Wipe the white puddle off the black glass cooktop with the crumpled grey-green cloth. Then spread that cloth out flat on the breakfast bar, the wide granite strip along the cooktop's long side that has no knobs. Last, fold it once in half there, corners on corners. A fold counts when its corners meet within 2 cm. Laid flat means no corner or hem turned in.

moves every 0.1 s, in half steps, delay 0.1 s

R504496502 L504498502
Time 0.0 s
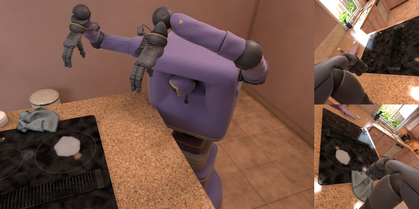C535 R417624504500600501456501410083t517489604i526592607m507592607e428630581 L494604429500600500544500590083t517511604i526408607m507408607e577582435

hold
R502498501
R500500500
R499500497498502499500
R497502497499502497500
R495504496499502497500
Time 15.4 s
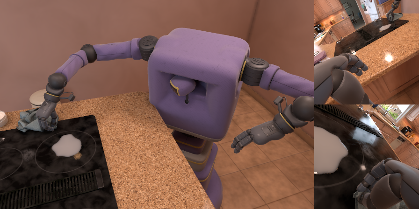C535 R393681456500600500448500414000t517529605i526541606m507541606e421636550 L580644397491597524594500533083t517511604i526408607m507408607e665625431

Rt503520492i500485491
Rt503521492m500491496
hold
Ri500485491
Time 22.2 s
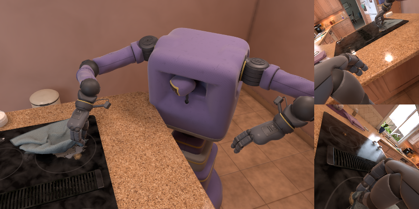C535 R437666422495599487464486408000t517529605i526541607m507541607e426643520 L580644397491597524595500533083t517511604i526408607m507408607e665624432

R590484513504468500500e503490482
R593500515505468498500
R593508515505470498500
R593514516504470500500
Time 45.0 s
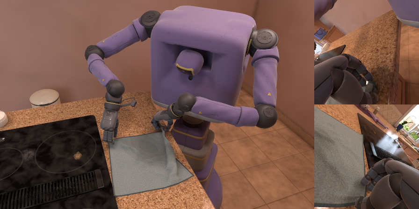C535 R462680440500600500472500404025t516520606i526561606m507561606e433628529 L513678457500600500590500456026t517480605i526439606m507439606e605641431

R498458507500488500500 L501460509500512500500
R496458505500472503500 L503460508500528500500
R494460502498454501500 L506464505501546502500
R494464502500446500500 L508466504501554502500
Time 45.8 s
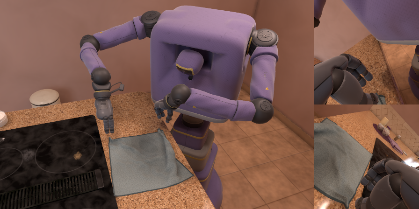C535 R459665441500600500521500402025t517520605i526561606m507561606e428617533 L515665459500600500557500418026t517481605i526440607m507440607e597632428

L504492502500508500500
hold
hold
hold
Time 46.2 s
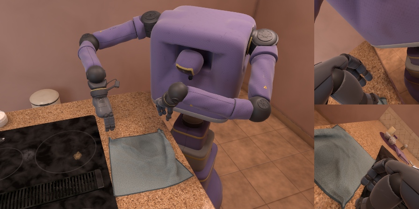C535 R459663440499600499532499405025t517520605i526561606m507561606e428616532 L515663459500600500548500412026t517481605i526440607m507440607e595631428

hold
R504498499 L504498499
L506498498
hold
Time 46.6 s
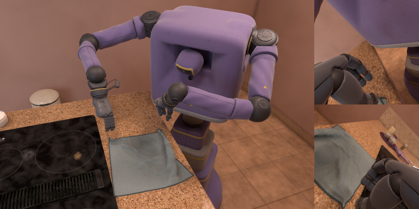C535 R459663440499600499532499405025t517520605i526561606m507561606e428616532 L515663459500600500548500412026t517481605i526440607m507440607e595631428

hold
hold
R504514499488500497500 L491516504512500506500
R508532497474500492500 L482532506525500514500
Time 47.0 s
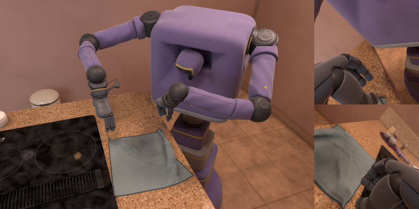C535 R459663440499600499532500405025t517520605i526561606m507561606e428616532 L516663458500600500548500412026t517481605i526440607m507440607e596631428

R506542498467500489500 L480540507530500518500
R504542499467500489500 L480540507529500519500
R507546500474500492500 L483546507522500513500
R504548499484500495500 L488548507514500509500
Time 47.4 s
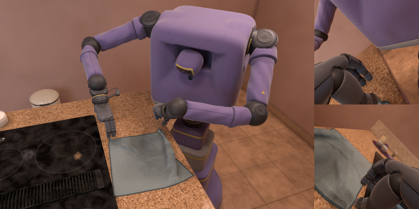C535 R460672439506597478531477408025t517520605i526561606m507561606e428623539 L511671460489597520547523415026t517481605i526440607m507440607e596640433

R504544499490500497500 L495542504
R503534500 L500534500501500502500
R504518502500500500500 L503518500
hold
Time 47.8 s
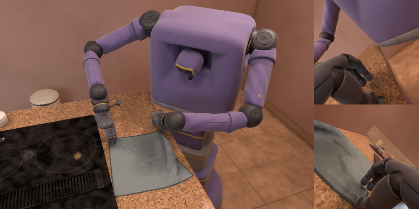C535 R461681438509595470530468410025t517521605i526561606m507561606e430628541 L508680461485595527545531417024t517479605i526440607m507440607e595645437

Lt500503501
R503508500
R501508502t501497501 L504510505t500505502
R494506509 L507508517
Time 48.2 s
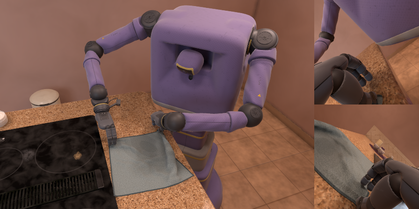C535 R461681438509595470530469410023t516522605i526561606m507561606e430628540 L508680461485595527545531416022t517477605i526440607m507440607e595645437

R486504515t501496501 L514504529t500506502
R480502520 L518504539t502506501
R478500524t499492501 L519504543
R478500524 L519504543
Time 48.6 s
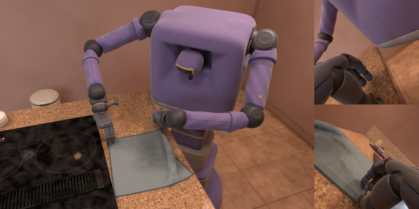C535 R458681440510595470530469410021t519524605i526561606m507561606e429626542 L510679465484595526545530416025t514480606i526440607m507440607e597646438

R478502521t496491501 L521502542t505503500
R480502520 L518502539
R481502521t496492501 L518502534t505500500
R488504514 L512502523502500499500
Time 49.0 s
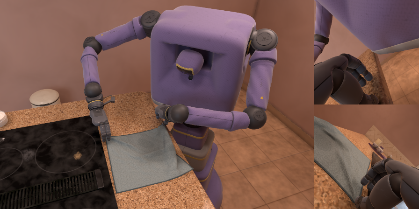C535 R453681444509595470530469410023t518522605i526561606m507561606e428624546 L513679473485595526546530416028t516483606i526440607m507440607e600649439

R498504507t497492501 Lt503499500
R501504504 Lt503498500
Rt497492501 Lt502498500
R501500504t497484501i500506500m500506500 L505496504t502505500i500493500m500493500
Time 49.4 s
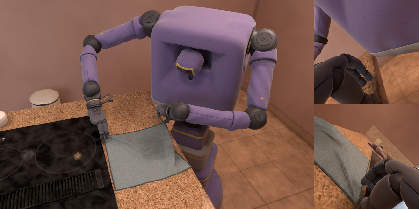C535 R452681445509595470530469410024t517521605i526561606m507561606e427623547 L514680475485595527546531416027t518482606i526440607m507440607e601650439

R501476502t497473499i500515500m500515500 L506472501t501516500i500485500m500485500
R506452495503500500500t498472498 L506448491499502498500t501519500
R519442469510500503500t500487498 L514446458492506496500t499511500
R530452443518500507500t502503500 L522456425482510493500t498502500
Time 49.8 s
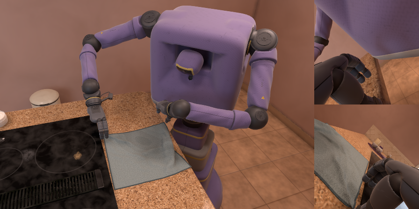C535 R452676445509595471530469410057t515500606i526572606m507572606e427622548 L515674475486595527545530416050t519493606i526428607m507428607e601648437

R536462427521500509500t502509501 L528468406479512491500
R537470426523500508500 L530474402479514491500
R537472428523500508500t501504500 L530478406479514491500
R535474432520500507500 L527478411479512491500
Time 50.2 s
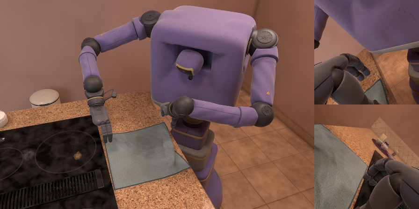C535 R458669431504599486531485406057t516503605i526575606m507575606e430621530 L520668456493599514539515409056t517496606i526425607m507425607e601638430

R530478443518500507500t500501500 L523482426481510491500
R524484458514500505500 L517486445488508494500
R513490481 L512492472493504498500
R505494496
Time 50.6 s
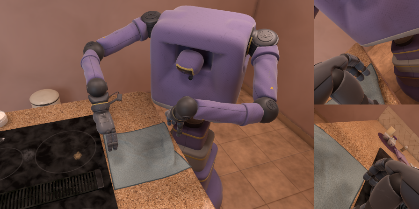C535 R464665418500600499532499405056t517505605i526575606m507575606e437618512 L525664439500600502532502405055t517496606i526425607m507425607e600630426

hold
hold
R501498502
hold
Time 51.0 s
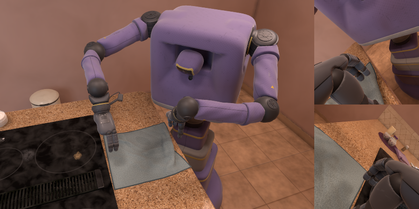C535 R464664418500600500532500405055t517505605i526575606m507575606e438617511 L525664438500600500532500405055t517496606i526425607m507425607e601629426

R501498502
L500498503
hold
hold
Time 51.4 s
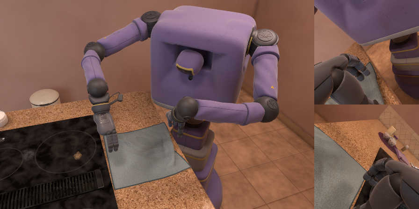C535 R464664418500600500532500405055t517505605i526575606m507575606e438617511 L525664438500600500532500405055t517496606i526425607m507425607e601629426

hold
R524502522497500500500t500512500i500488500m500488500e492498513 L506502491503498500500t499490500i500512500m500512500
R546506546493500498500 L510506480507496502500
R563510563490500497500t500512500i500488500m500488500 L514510472509494506500t500490500i500512500m500512500
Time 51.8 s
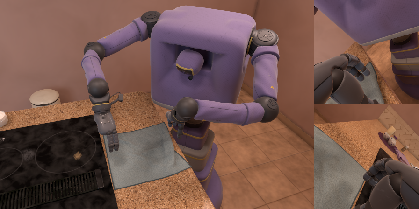C535 R466665419500600499532499405052t517506606i526574606m507574606e437617512 L525664437500600501532501405052t517494606i526427607m507427607e601629426

R572512571488500497500t500505500i500495500m500495500 L515510467512492506500t500491500
R577512575486500495500i500496500m500496500 L517512463512492506500t500500499m500501500
R578514577488498494500t500502500 L517512463511492505500t500492498i500507498m500504499
R578514577489498495500t500501500m500499500 L516512464511492505500t500498500i500502500m500501500
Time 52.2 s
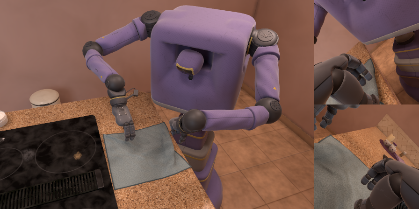C535 R480667433502599490531490406030t517517606i526562606m507562606e433622523 L528667430495599509537510408030t517483606i526438607m507438607e604631426

R578514577488500497500t500508499i500494499m500497500 L514510465514492505500t501490498i500507498m500503499
R577514575486500495500t500503500i500498500m500499500e508542534 L517512465512492506500t500500501i500499501m500499501
R576514576486500495500t501508498i500495498m500497499e511544532 L517512465512494506500
R577516575488500497500t500498500i500502500m500502500 L515512467512494506500i500498501m500498501e493496498
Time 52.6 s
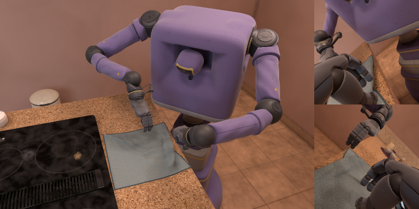C535 R497671449506598481531480407021t517522605i526559606m507559606e433630532 L530670422491598518542520411020t517477605i526442606m507442606e605632427

R573518573488500497500 L512512469511492505500t500501500
R562524561490500497500 L513522473508494504500
R545534544493500498500 L512534479507496502500
R524538522 L506536488
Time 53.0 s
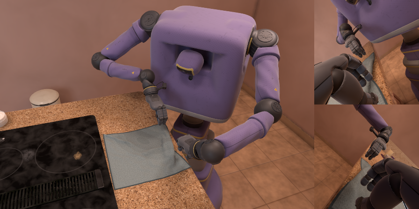C535 R512675464509596472530471409024t517521605i526560606m507560606e438642539 L533674415486596526545529416025t517480606i526440607m507440607e604632427

R509534509 L502532496
R501518502 L501518502
hold
R500506500t500498501 L501504502500500500500
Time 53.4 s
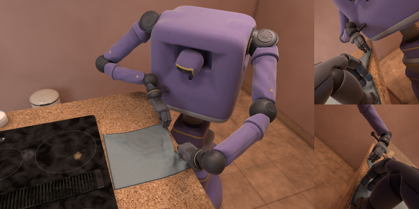C535 R516681467509595471530469410023t517522605i526560606m507560606e441646542 L534680413485595527545531416024t517479605i526440607m507440607e601633428

R500506500500500500500
Rt500497501 Lt500502501
Rt501496501 Lt499503501
Rt501495501 L502502503
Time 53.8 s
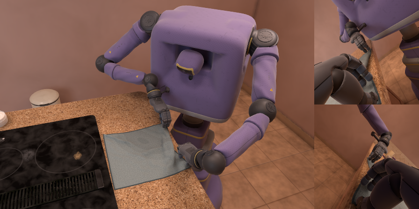C535 R516681467510595470530469410022t516523605i526560606m507560606e441646542 L534680413485595527545531416023t517478605i526440607m507440607e600633428

R497504500 L505502494t499504501
R494502499t501494501 L508502484
R494502499 L511500477t499506501
R494502499t499494501 L512500479
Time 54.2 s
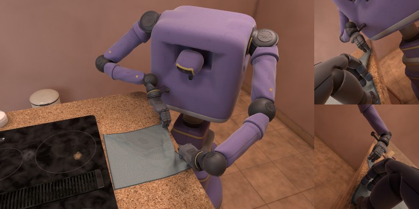C535 R515681467510595471530469410023t518522605i526560606m507560606e441646542 L534680411485595527545531416021t517477605i526440607m507440607e599632428

Rt498493501 L509500489t499507501
Lt499508501
hold
Rt498493501
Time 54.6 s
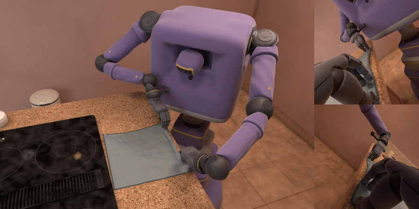C535 R515681466510595471530469410024t518521605i526560606m507560606e440646542 L535680408485595527545531416022t517478606i526440607m507440607e597631427

Rt497493501 Lt500508501
Rt497491501i500502500m500502500 Lt500508500
R497488500t497478499i500514500m500514500 L502486503t500522499i500488500m500488500
R496462498t498473498i500515500m500515500 L501460504t500527498i500485500m500485500
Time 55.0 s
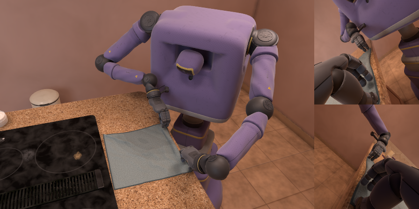C535 R515681466510595470530469410025t517520606i526561606m507561606e440646542 L535680408485595527545531416024t517479606i526440607m507440607e597631427

R481448481501500502500i500512500m500512500 L496448515497502500500t500520498
R457456457508500504500t501497500 L492454530493504498500t500503500
R435470438511500505500t501506501 L488470541489506495500t500494501
R429478430512500503500t501509501e473438463 L486482542488506494500
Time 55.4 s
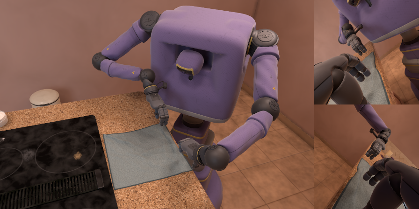C535 R510673462508596473531472409064t516496604i526575606m507575606e437640538 L534672411487596525544528415061t517503604i526426607m507426607e602630426

R428482429512500503500 L486486545488506494500i500499500m500499500
R431482429511500505500 L486486545489508495500t500498500
R432484431511500505500 L486486545489508495500
R432484431512500503500 L486486545489508495500e495492496
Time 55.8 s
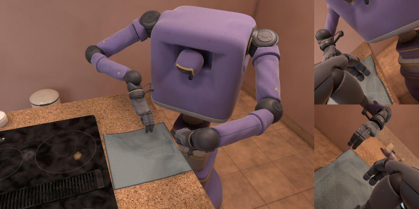C535 R494669446505598482531481407055t517505605i526575606m507575606e433628530 L531669420492598517541518411056t517496606i526425607m507425607e605631426

R429486430512500503500 L486486545489508495500
R429486430512500506500 L485486543489506495500
R433486432512500506500 L485486543489506495500
R434484434511500505500 L486486542489508495500
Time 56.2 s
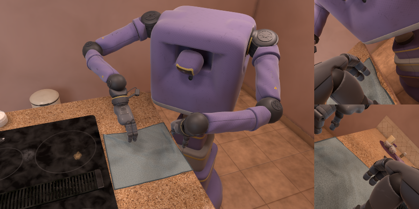C535 R478667431502600491532491406055t517505605i526575606m507575606e433621521 L528666429496600508537509407055t517495606i526425607m507425607e604630425

R443486443510500503500 L488488538489506495500
R455488456507500502500 L492490530490504497500
R473492473504500502500 L495494521494504499500
hold
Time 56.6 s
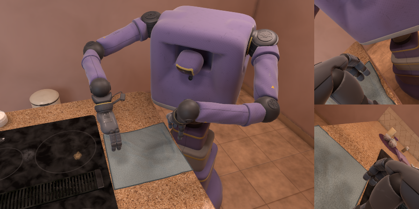C535 R466665418500600499532499405055t517505605i526575606m507575606e437617512 L525664436500600500533501406055t517495606i526425607m507425607e601629425

R500498500
hold
hold
hold
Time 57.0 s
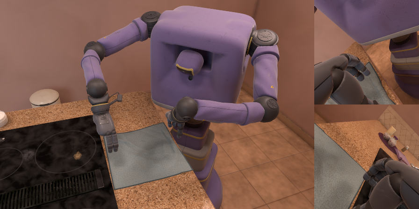C535 R464664417500600500532500405055t517505605i526575606m507575606e438617510 L525664437500600500532500405055t517495606i526425607m507425607e600629426

R502526503501502502500e505506496 L498522497500502500500
R502554506501504502500e509518499 L491548494
R502568506500504500500e512530499 L491564494500504500500
R502566506 L492562496
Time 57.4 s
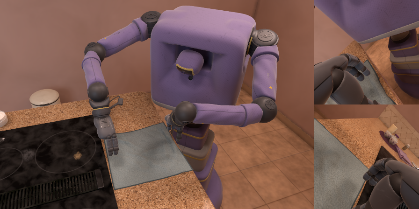C535 R464670417499600500531501405055t517505605i526575606m507575606e438618510 L524669436500600500531500405055t517495606i526425607m507425607e599630427

R504552505500502500500 L497552500
R504534502 L502536499
R501516502 L504518502
hold
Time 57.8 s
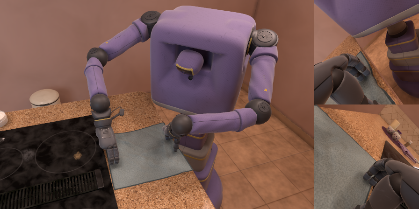C535 R464682418499600500530500404055t517505605i526575606m507575606e440624510 L522681436500600500530500404055t517495606i526425607m507425607e597635429

R501498502
hold
L501500502
R501500502
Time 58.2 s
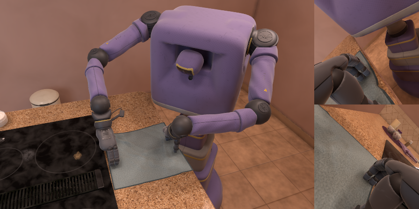C535 R464683418499600500530500404055t517505605i526576606m507576606e441624510 L522681436499600500530500404055t517495606i526425607m507425607e597635430

R501502502 L501502502
L501502502499500498500
Li500499500
Lm500499500
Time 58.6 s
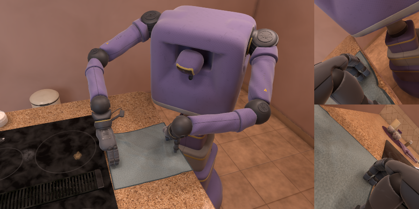C535 R464683418499600500530500404055t517505605i526575606m507575606e441624510 L522682436500600501529501404055t517495606i526425607m507425607e597635430

Rm500500501
Rt500506500i500495500m500495500 Lt500495500i500505500m500505500
hold
R502504503i500495500m500495500 L503502500t500495500
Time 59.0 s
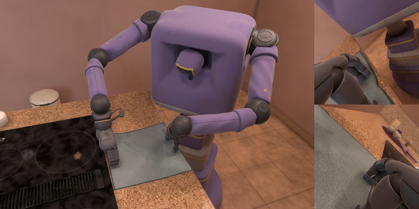C535 R464683418499600500530500404054t517505605i526575606m507575606e441624510 L522682436500600501529501404054t517495606i526425606m507425606e596635430

Rt500505500i500495500m500495500 Lt500495500i500505500m500505500
Rt500505500i500495500m500495500 Li500505500m500505500
Ri500495500m500495500 Lt500496500i500505500m500505500
R502506503t500505500i500495500m500495500 L503504500t500496500i500505500m500505500
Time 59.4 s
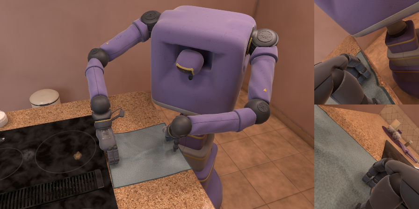C535 R464683418499600500530500404044t516510605i526569606m507569606e441624510 L522681436500600501529501404044t517490606i526430606m507430606e596635430

Rt500505500i500495500m500495500 Lt500496500i500505500m500505500
Ri500495500m500495500 Lt500496500i500505500m500505500
Rt501500500i500495500m500495500 Lt500501500i500505500m500505500
Ri500495500m500495500 L503502498i500505500m500505500
